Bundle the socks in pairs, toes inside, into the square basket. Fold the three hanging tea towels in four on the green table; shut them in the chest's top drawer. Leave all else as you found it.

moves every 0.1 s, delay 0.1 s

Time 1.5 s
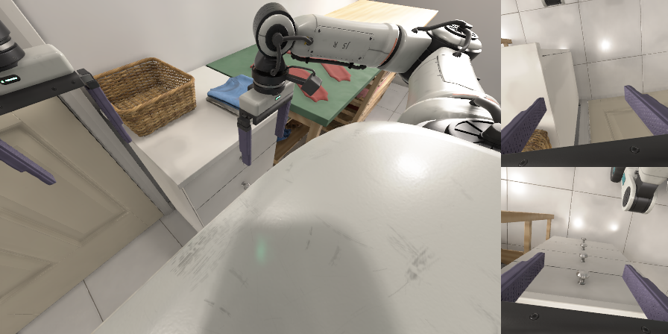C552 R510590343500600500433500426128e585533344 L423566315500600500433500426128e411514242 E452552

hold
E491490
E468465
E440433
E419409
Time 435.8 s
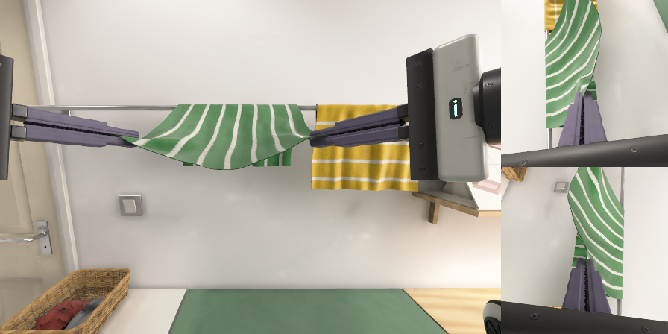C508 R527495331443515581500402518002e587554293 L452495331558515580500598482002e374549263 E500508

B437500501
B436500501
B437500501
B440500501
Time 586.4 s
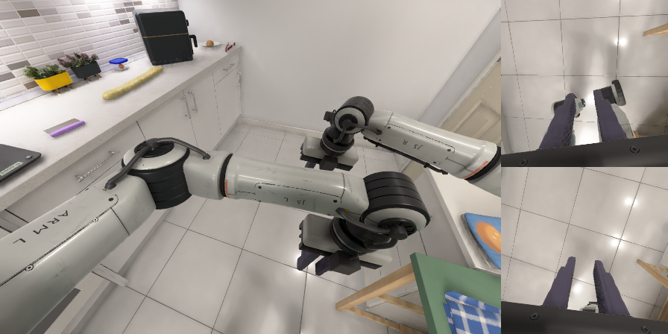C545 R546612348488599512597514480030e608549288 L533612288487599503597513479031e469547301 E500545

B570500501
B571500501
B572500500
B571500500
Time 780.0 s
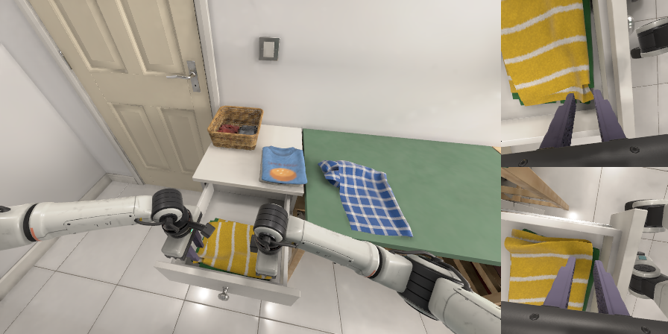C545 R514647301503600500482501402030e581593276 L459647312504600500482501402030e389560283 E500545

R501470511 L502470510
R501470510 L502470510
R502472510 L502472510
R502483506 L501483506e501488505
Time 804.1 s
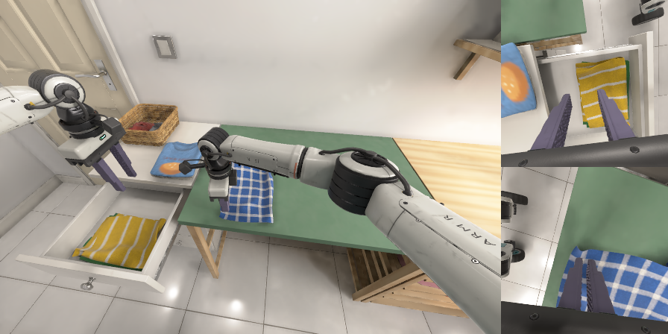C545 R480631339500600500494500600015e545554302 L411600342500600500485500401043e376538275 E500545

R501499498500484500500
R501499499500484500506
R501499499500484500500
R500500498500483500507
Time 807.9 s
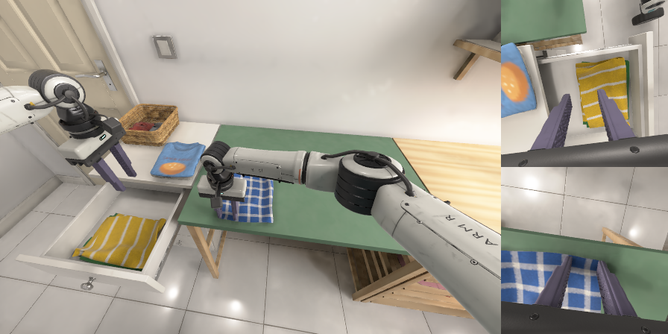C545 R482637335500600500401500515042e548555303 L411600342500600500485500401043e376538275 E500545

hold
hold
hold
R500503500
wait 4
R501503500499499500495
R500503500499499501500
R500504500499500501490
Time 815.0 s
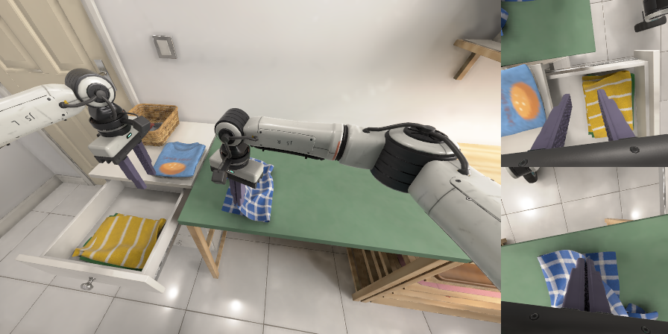C545 R494616335499600500414499551003e564544306 L426601344500600500485500401043e383539284 E500545

R517490501499513502500 L518502502
R519490502499513502500 L518501502
R519490502499513502500 L519501502
R520491501500513502500 L519502502
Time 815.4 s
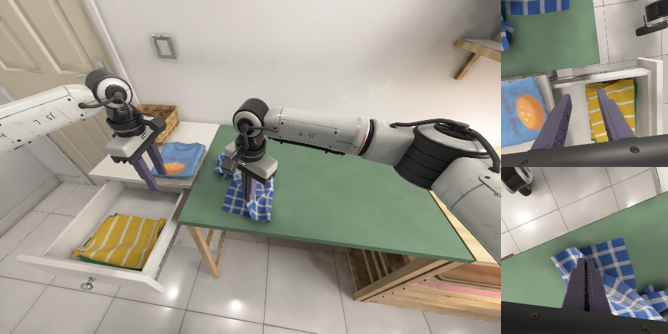C545 R502611336496600500426497567003e574543305 L435602345500600500485500401043e388539288 E500545

R521492501500514502500 L519503502
R521493501499514502500 L519503502
R521494501499514502500 L519503502
R521496500499514502500 L519503501
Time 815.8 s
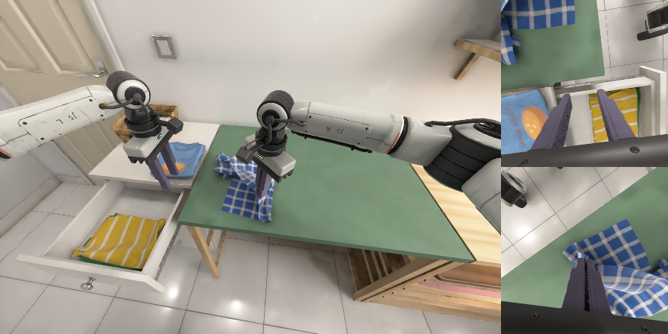C545 R511608336492600501442495581003e585542302 L443603346500600500485500401043e393540292 E500545

R521498498499513502500 L518504501
R520499498499513503500 L518504501
R520500498498513503500 L519504501
R520501497498513503500 L518505501
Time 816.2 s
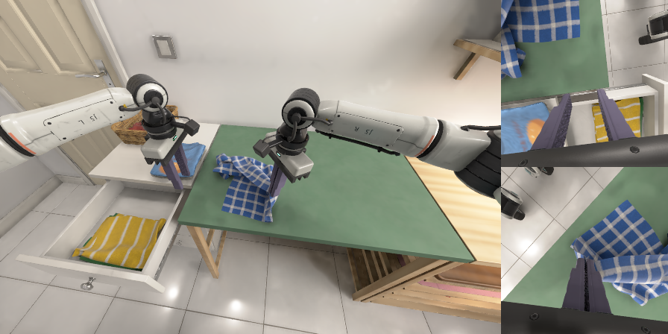C545 R520607336488599502460494592003e595543298 L451605346500600500485500401043e398541295 E500545

R520502497498513503500 L518505501
R520502497498512503500 L518505501
R520503497498512504500 L517505501
R519504497498512504500 L516505500
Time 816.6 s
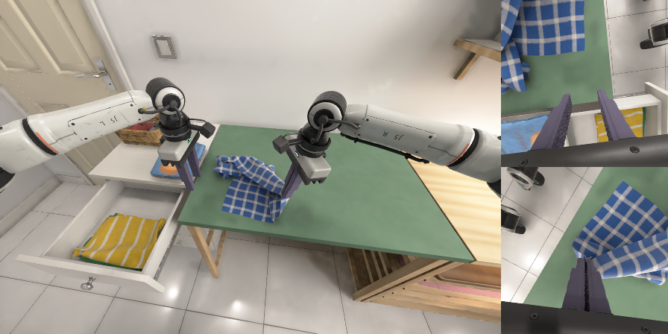C545 R529607334484599501479495598003e604544292 L460607347500600500485500401043e403542298 E500545

R519504497498512503500 L517505500
R518505497498511503500 L516505501
R518506497498510503500 L515505501
R518506498499510502500 L514505500
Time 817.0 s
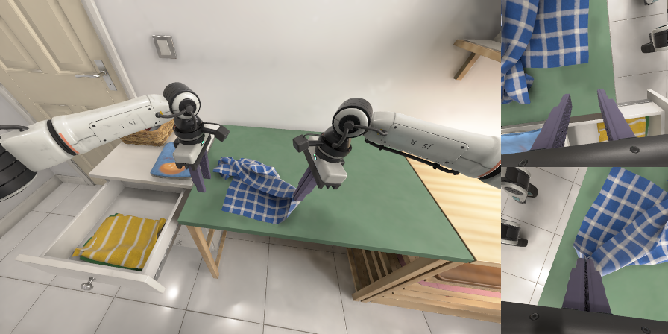C545 R537610333479598502497497600003e612546285 L467609347500600500485500401043e408544301 E500545

R517506498499510502500 L514505500
R516506498498510503500 L513505500
R514506498498509503500 L511504500
R508504498499505501500 L507502500
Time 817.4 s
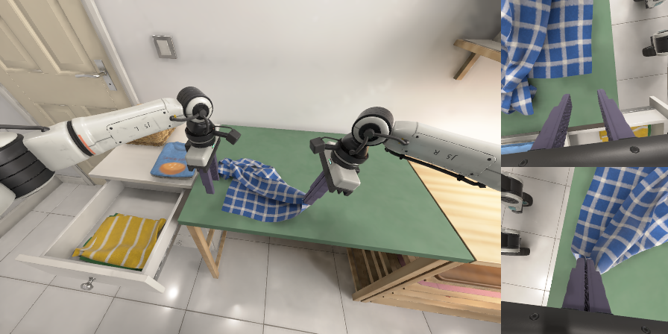C545 R545612332475597503513500599003e618547279 L473611347500600500485500401043e413545302 E500545

hold
R500500500
hold
hold
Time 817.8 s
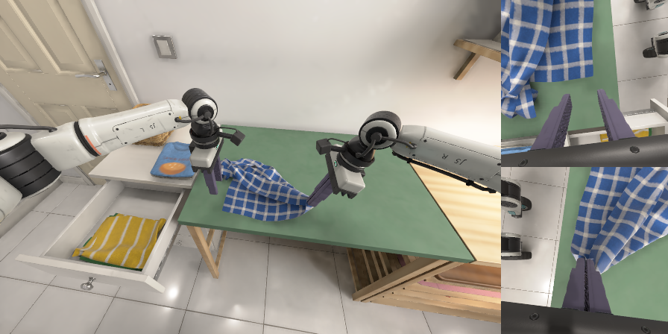C545 R546613332475597504515500599003e619547278 L474612347500600500485500401043e413545302 E500545

hold
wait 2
L507510500
L513520500500500500497
L515525500
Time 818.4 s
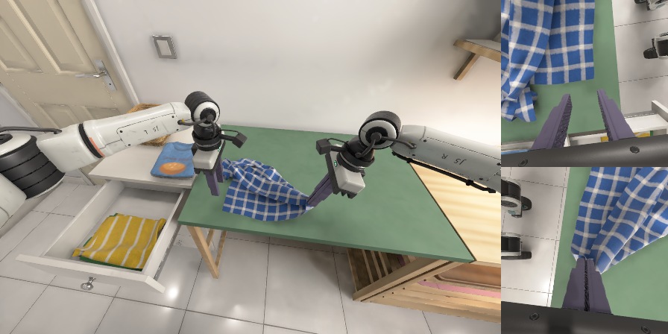C545 R546613332475597504515500599003e619547279 L477616347500600500485500401043e416547303 E500545

L513526500
L509528500
L505529500
L502528500
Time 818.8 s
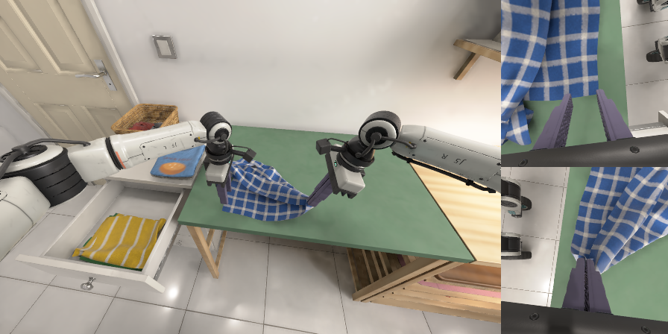C545 R546613332475597504515500599003e619547279 L481628347500600500485500401040e420553303 E500545

L501523500
L500513500
hold
L500500500
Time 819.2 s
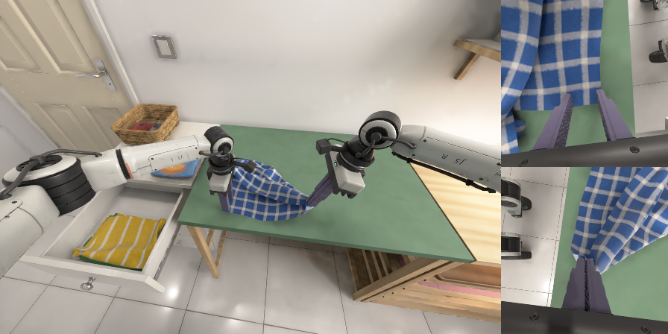C545 R546613332475597504515500599003e619547278 L481635346500600500485500401040e421556302 E500545

L500500500500499500500
hold
hold
L500501500
L500502501
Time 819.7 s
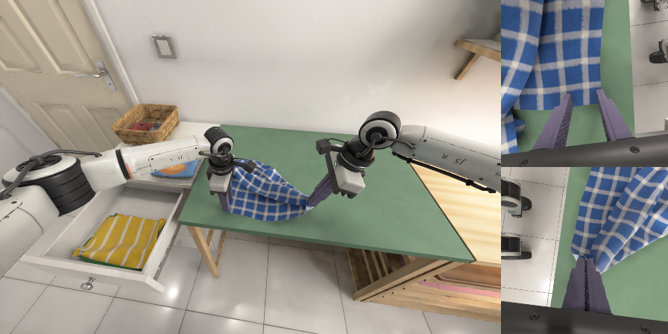C545 R546613332475597504515500599003e619547278 L481635346500600500486500401040e421556302 E500545

L500503501
L501503500500501500500
L500502500
L500502500
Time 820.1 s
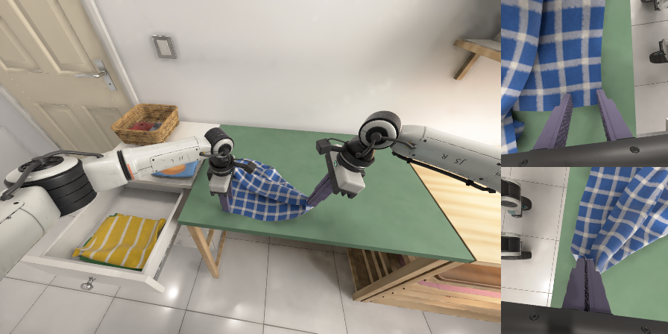C545 R546613332475597504515500599003e619547278 L481636347500600500485500401040e422556302 E500545

hold
hold
hold
L500501500
L500502500
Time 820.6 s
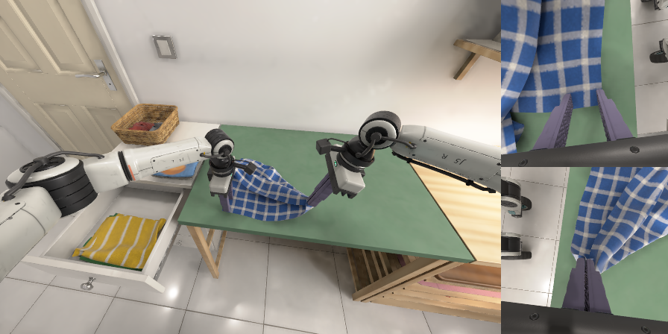C545 R546613332475597504515500599003e619547278 L481637347500600500485500401040e422557302 E500545

L500503500
L500504500
L500503500500500500497
hold
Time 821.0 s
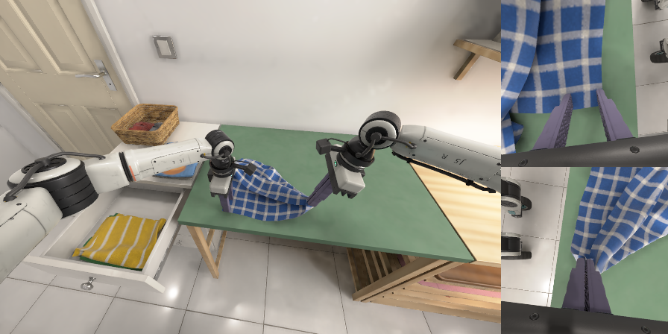C545 R546613332475597504515500599003e619547279 L481638347500600500485500401040e422557303 E500545

L500504500
L500504500500500500508
hold
hold
L500503500
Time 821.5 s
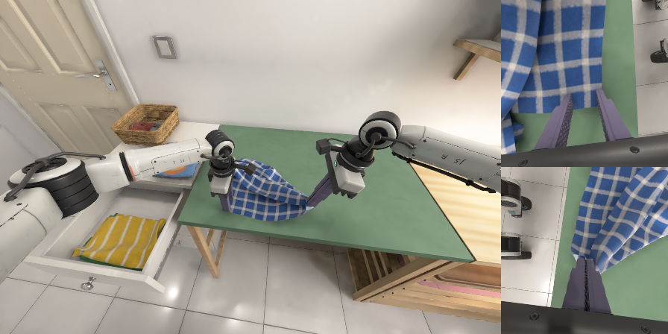C545 R546613332475597504515500599003e619547279 L481637347500600500485500401038e422557302 E500545

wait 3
L500503499500500500495
hold
L500504500500500499490
hold
L500503500500500500500
hold
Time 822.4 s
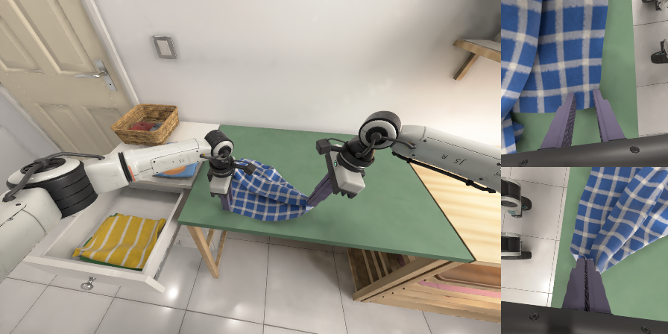C545 R546613332475597504515500599003e619547279 L481638347500600500485500401029e422557302 E500545

L500504499500500500495
hold
L499504499
hold
L499504499500500500495
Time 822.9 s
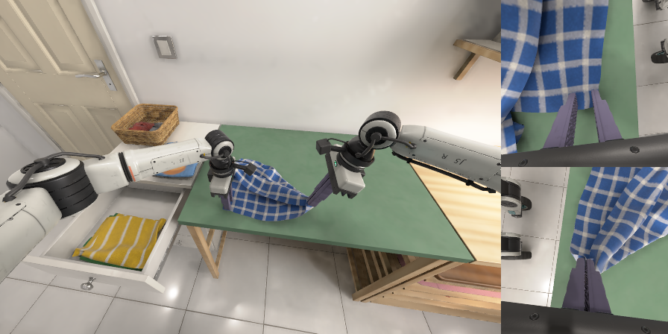C545 R546613332475597504515500599003e619547279 L481638347500600501485501401024e422557302 E500545

hold
hold
hold
L499504500499500500494
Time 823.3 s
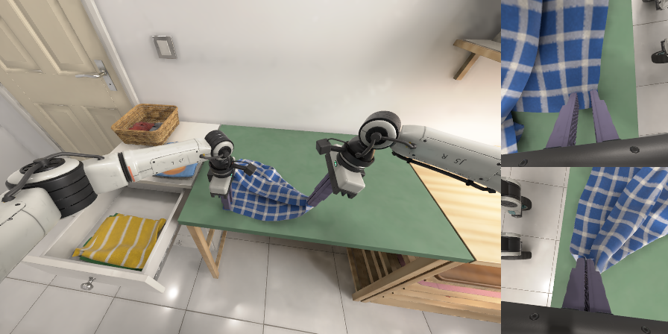C545 R546613332475597504515500599003e619547279 L481637347501600501485501401020e421557302 E500545

hold
R500500501
hold
L499504500500499500494
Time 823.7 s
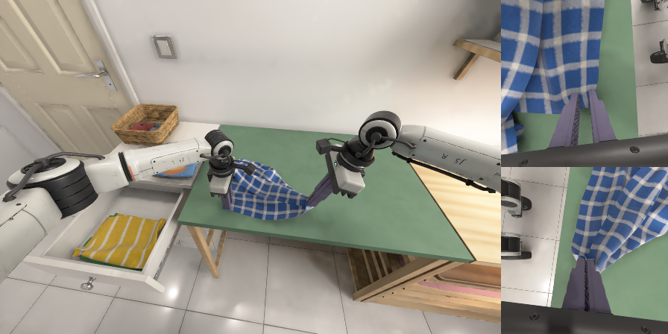C545 R546613332475597504515500599003e618547279 L481637347501600500485500401016e422557302 E500545

hold
hold
hold
L499504499500500500496
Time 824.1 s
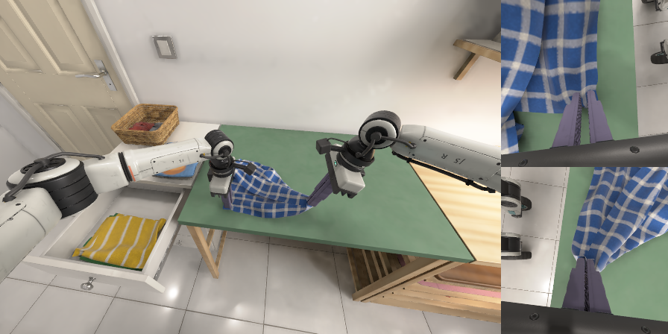C545 R546613332475597504515500599003e618547279 L481637347501600500485500401011e422557302 E500545

L499504499500500500504
hold
hold
L499504499500500501495
hold
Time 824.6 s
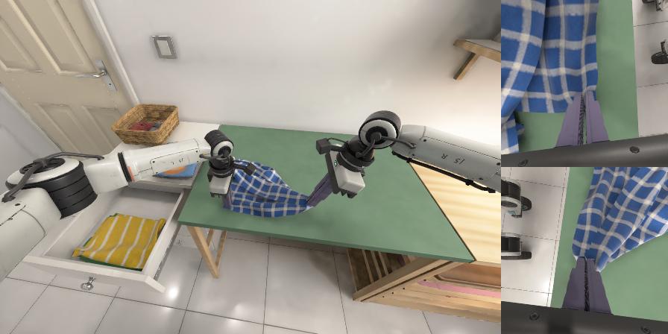C545 R546613332475597504515500599003e618547279 L481637347501600501485501401006e422557302 E500545

hold
L499504499499500500500
hold
hold
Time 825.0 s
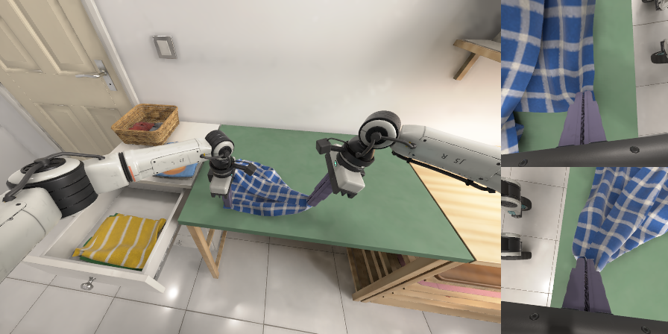C545 R546613332475597504515500599003e619547279 L481637347500600500485500401002e422557302 E500545

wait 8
L499500500
L499499500
L499497500
L499495500
L499493500
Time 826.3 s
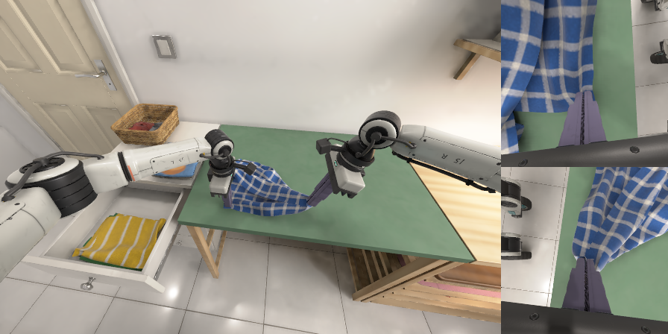C545 R546613332475597504515500599003e619547279 L481636347500600500485500401002e421556302 E500545

L499491500
L500491501
L500491500
L500492500
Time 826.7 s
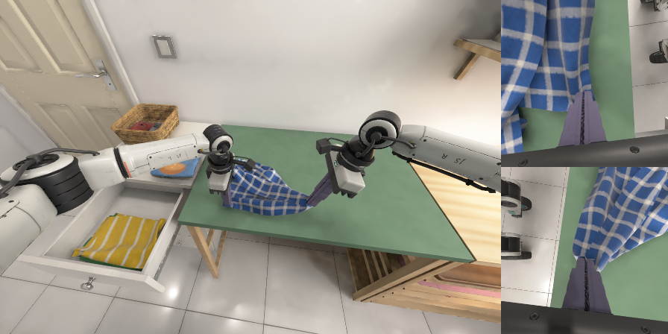C545 R546613332475597504515500599003e619547279 L481633347500600500485500401002e421554303 E500545

L500494500
L500497500
hold
hold
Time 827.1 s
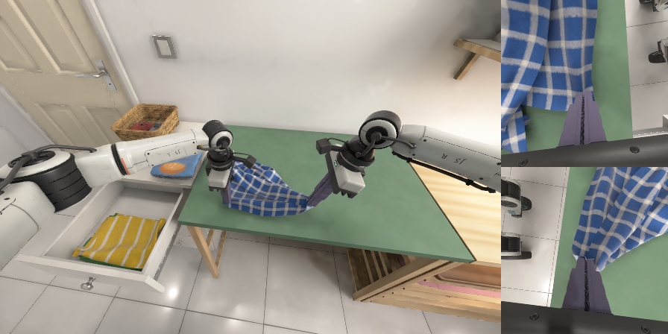C545 R546613332475597504515500599003e619547279 L481630347500600500485500401002e420554303 E500545

hold
R503495503502500500500 L500493500
R506489506504500500500 L501485500501500498500
R508487507504500500500 L501482500502500497500
R507487507504500500500 L500482499502500497500
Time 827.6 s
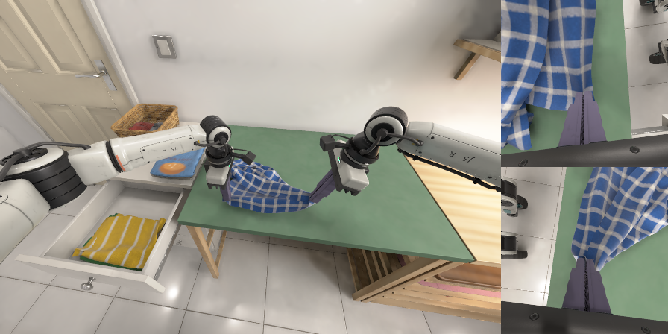C545 R548609334475596508515496599003e620546277 L481625347503600502485502401002e418552303 E500545

R507486507505500500500 L500481500502500498500
R506484506505500500500 L500480500502500498500
R505483504505500500500 L500479500502500497500
R504483503506500500500 L500479500502500497500
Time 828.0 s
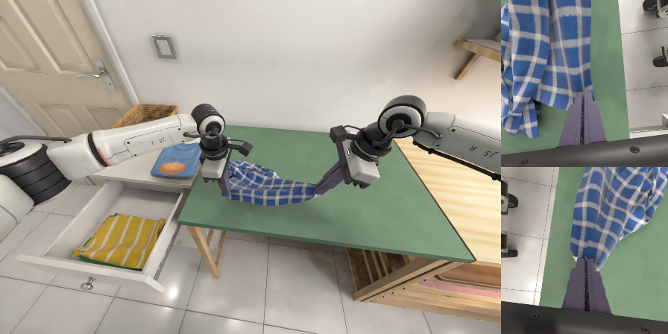C545 R551602336474595515514488598003e622543274 L481616347507600506486507401002e414548302 E500545

R504482502507500500500 L500478500502500497500
R504481502507500500500 L500477500503500497500
R503480502507500500500 L500477500505501497500
R503479502507500500500 L501477501506501496500
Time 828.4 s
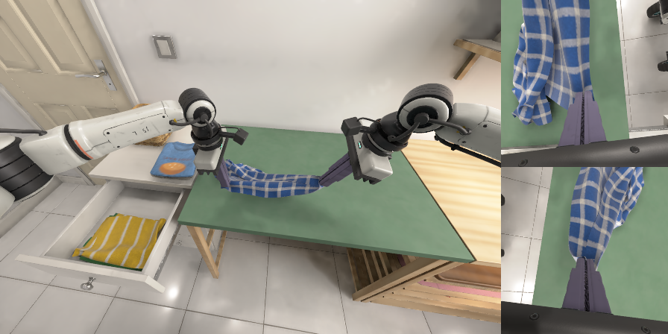C545 R552594337474593525514478596003e625541271 L482606347512599511485513402002e409545301 E500545

R503478502507500500500 L501476502507501496500
R503478502507499500500 L501475502507501496500
R502477501507499500500 L502474502507501496500
R502477501507500501500 L502475503508501496500
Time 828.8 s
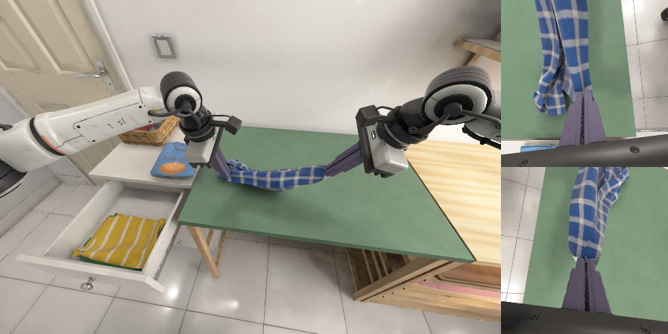C545 R553584338473590535513467594003e628538267 L483595347519596521485524404002e404541299 E500545

R502477501508500501500 L501475503508501496500
R501477500508500500500 L501474503508501496500
R501478500507500499500 L502473502508501496500
R501478500507500499500 L502474501507501496500
